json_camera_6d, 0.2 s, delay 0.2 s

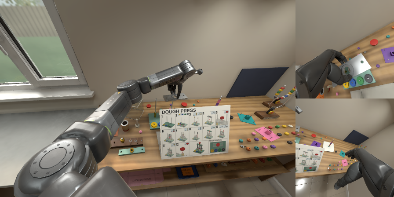R 516 -35 286, 1 80 59, 42 -54 73, 96, tips 15 -12 123, 21 106 124, 4 106 125, -13 107 122, -28 104 102. L 192 -26 685, 4 88 48, 25 46 -85, 43, tips 16 -16 125, 23 -74 125, 7 -75 125, -10 -43 56, -22 -42 51. Base. Head 40 36. Camera 643, -1 -80 -60
{"right": {"position": [0.516, -0.035, 0.286], "rotation": [-0.909, -0.242, 0.340, 0.418, -0.543, 0.729], "gripper": 0.096, "thumb": [0.015, -0.012, 0.123], "index": [0.021, 0.106, 0.124], "middle": [0.004, 0.106, 0.125], "ring": [-0.013, 0.107, 0.122], "little": [-0.028, 0.104, 0.102]}, "left": {"position": [0.192, -0.026, 0.685], "rotation": [0.967, -0.158, 0.199, 0.251, 0.456, -0.854], "gripper": 0.043, "thumb": [0.016, -0.016, 0.125], "index": [0.023, -0.074, 0.125], "middle": [0.007, -0.075, 0.125], "ring": [-0.010, -0.043, 0.056], "little": [-0.022, -0.042, 0.051]}, "base": [0.000, 0.000, 0.000], "head": [0.697, 0.630]}

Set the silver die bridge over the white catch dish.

{"right": {"position": [0.516, -0.034, 0.286], "rotation": [-0.909, -0.243, 0.340, 0.418, -0.542, 0.730], "gripper": 0.096, "thumb": [0.015, -0.012, 0.123], "index": [0.021, 0.106, 0.124], "middle": [0.004, 0.106, 0.125], "ring": [-0.013, 0.107, 0.122], "little": [-0.028, 0.104, 0.102]}, "left": {"position": [0.142, -0.037, 0.708], "rotation": [0.989, -0.102, 0.108, 0.142, 0.435, -0.889], "gripper": 0.028, "thumb": [0.019, -0.045, 0.117], "index": [0.023, -0.061, 0.123], "middle": [0.006, -0.061, 0.121], "ring": [-0.011, -0.043, 0.056], "little": [-0.022, -0.042, 0.051]}, "base": [0.000, 0.000, 0.000], "head": [0.696, 0.629]}
